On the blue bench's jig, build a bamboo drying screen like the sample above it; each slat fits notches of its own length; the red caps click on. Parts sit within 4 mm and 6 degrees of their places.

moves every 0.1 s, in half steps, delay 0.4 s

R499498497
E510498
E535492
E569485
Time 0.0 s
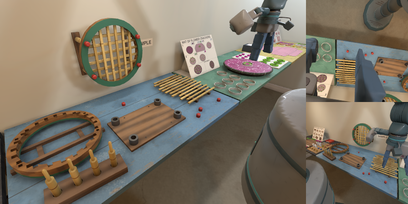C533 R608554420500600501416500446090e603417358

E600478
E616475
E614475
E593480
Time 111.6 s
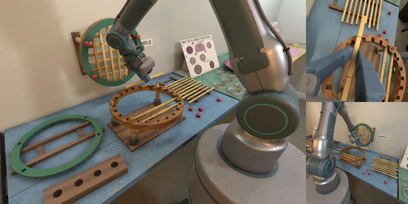C533 R491584431540586531564498423012e528472366

R501516498
hold
hold
hold
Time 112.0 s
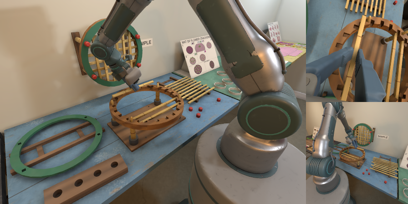C533 R477593423541586530564497423012e517479366

hold
hold
R504498501
R506498502
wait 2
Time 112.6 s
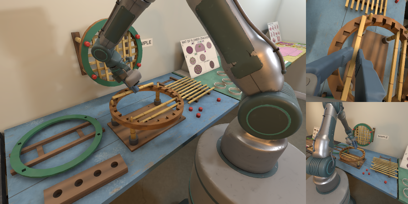C533 R477594423540587530564497423012e516479366

hold
R501502498498500499500
R503510497497500497500
R504512498
R503510500
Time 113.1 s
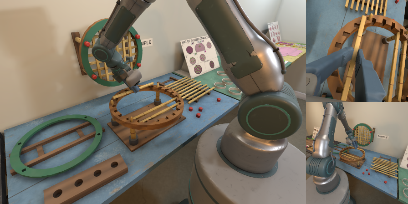C533 R477594423540586530564497423012e516479367

R503508500
R503508500
R503510500
R503512500
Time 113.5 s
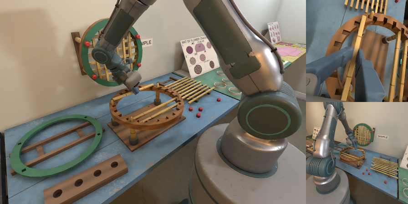C533 R477597423542586529564495423012e515481368

R501514498
R501512498
R504506498
R504500498
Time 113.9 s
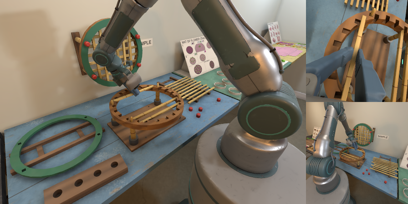C533 R477599423542586529564495423012e514482368

hold
hold
R503498500500500500510
R503498500500500500503
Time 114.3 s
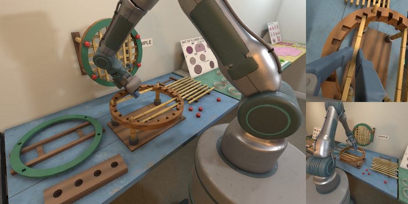C533 R478602423542586529564495423012e513483369

R503496500
R504492498
R504482498
R503470497
R506456502
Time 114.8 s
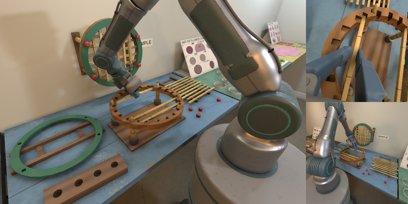C533 R478602423542586529564495423016e513483369

R511444512
R526444534
R548454561
R565470583500498500500
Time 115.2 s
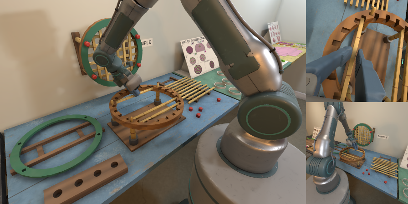C533 R478600423542586529564495423015e514482368

R573484596502498501500
R577496600501498501503
R577504600501498501500
R576510602504496501500
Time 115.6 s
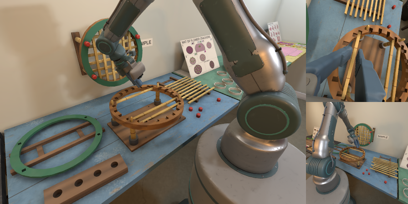C533 R483588430541586529564495423015e521477369

R575514602
R575518599504498501500
R575524600
R573526598504496501500
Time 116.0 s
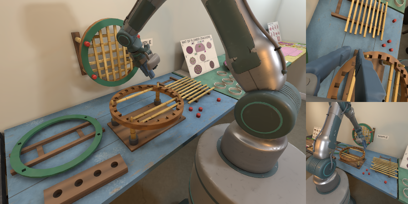C533 R499587452540587529565495424018e529477378

R573530598
R573532596
R570538596503498503500
R562544586
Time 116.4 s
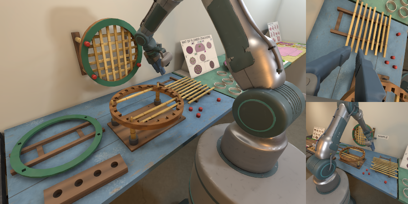C533 R514591474539587531566497425018e535481389

R553548570
R535546545503498500500
R515538519
R502524504
